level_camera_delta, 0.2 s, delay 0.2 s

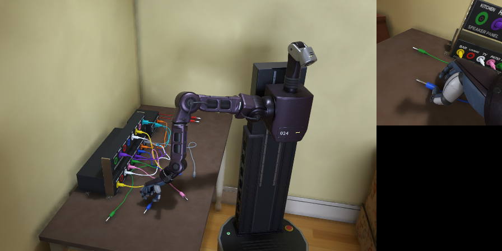R -153 1021 1186, -15 91 -39, -93 0 36, 14, tips 14 21 91, 14 58 92, 5 36 62, -8 34 55, -18 32 50. Base. Camera 1054, 1 48 88, 100 -1 0

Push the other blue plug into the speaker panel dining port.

R494534490499498500499t500500500i500500500m500500500r500500500l500500500 B500500500
